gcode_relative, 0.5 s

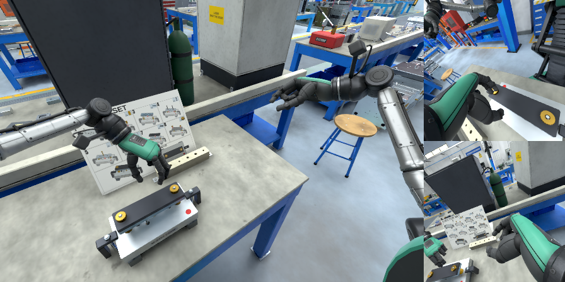R 517 -329 364, 6 84 -54, 100 -8 0, 16, tips 15 25 124, 15 68 125, 6 44 74, -10 40 66, -22 39 60. L 479 54 195, -19 2 -98, 30 95 -4, 44, tips 15 -17 124, 23 -76 126, 7 -76 125, -10 -41 66, -22 -40 59. Base. Head -15 39. Camera 93 -22 638, 73 -20 -65, -26 -97 1

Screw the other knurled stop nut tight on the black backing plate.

T1 G91 G1 X0.0 Y0.0 Z0.0 A0.0 B0.0 C0.0 S15.4
T2 G91 G1 X10.8 Y71.5 Z10.2 A3.0 B11.5 C28.9 S43.7
